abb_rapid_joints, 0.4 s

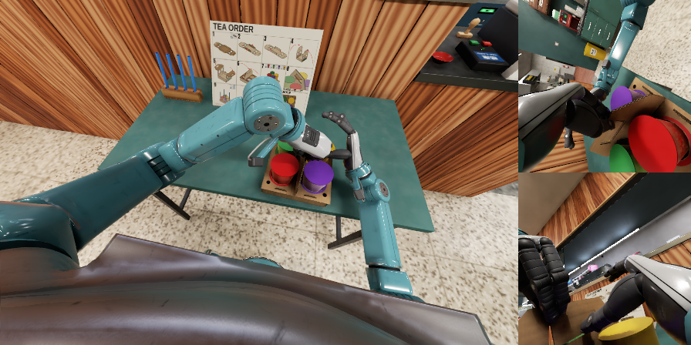R joints 13 6 -4 90 128 -47 -59, 516 -86 168, 26 97 0, 68 -18 71, 91, tips 15 -7 124, 21 100 125, 4 100 125. L joints 56 12 -54 115 45 -82 -26, 441 -57 163, 42 -2 -91, 6 100 0, 0, tips 16 -40 124, 21 -52 125, 9 -52 125. Torso joints 274. Base. Camera 147 13 533, 50 10 -86, 20 -98 0
T_ROB_R: MoveAbsJ [12.9,6.3,-3.5,89.8,128.0,-47.0,-58.7], vmax, fine, tool0;
T_ROB_R: g_MoveTo 91.3;
T_ROB_R: Set_thumb [15.0,-6.5,124.3];
T_ROB_R: Set_index [20.6,99.8,125.1];
T_ROB_R: Set_middle [3.9,99.7,125.0];
T_ROB_L: MoveAbsJ [56.2,11.9,-54.3,115.0,45.3,-81.9,-25.7], vmax, fine, tool0;
T_ROB_L: g_MoveTo 0.0;
T_ROB_L: Set_thumb [16.0,-39.8,123.9];
T_ROB_L: Set_index [21.1,-52.0,125.3];
T_ROB_L: Set_middle [8.7,-52.4,124.6];
Set_torso [274.2];
Set_base [0.0,0.0,0.0];

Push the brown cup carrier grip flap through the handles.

T_ROB_R: MoveAbsJ [13.1,6.2,-4.3,89.8,128.1,-46.3,-59.2], vmax, fine, tool0;
T_ROB_R: g_MoveTo 91.9;
T_ROB_R: Set_thumb [15.2,-6.5,124.2];
T_ROB_R: Set_middle [3.9,99.9,125.0];
T_ROB_L: MoveAbsJ [55.8,12.1,-54.6,115.0,45.0,-81.6,-25.8], vmax, fine, tool0;
T_ROB_L: g_MoveTo 0.6;
T_ROB_L: Set_thumb [22.0,-75.8,102.9];
T_ROB_L: Set_index [18.8,-27.3,112.0];
T_ROB_L: Set_middle [4.6,-38.5,116.7];
Set_base [0.0,-0.2,0.0];
